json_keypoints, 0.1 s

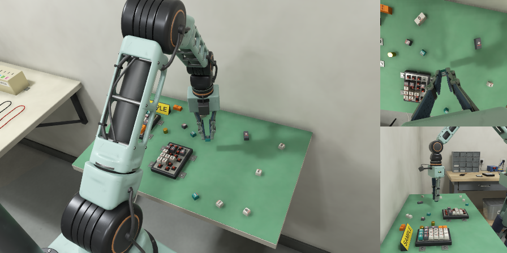R 529 107 78, 1 0 -100, 53 -85 1, 16. Base. Camera -106 -338 847, 57 46 -69, 55 -83 -10
{"arm": {"points": [527.5, 107.1, 198.3, 519.8, 122.4, 78.2, 538.6, 91.8, 78.4]}, "base": [0.0, 0.0, 0.000]}

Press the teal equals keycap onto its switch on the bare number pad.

{"arm": {"points": [490.1, 154.6, 196.3, 486.7, 171.6, 76.4, 494.9, 139.0, 76.2]}, "base": [0.0, -0.2, 0.000]}
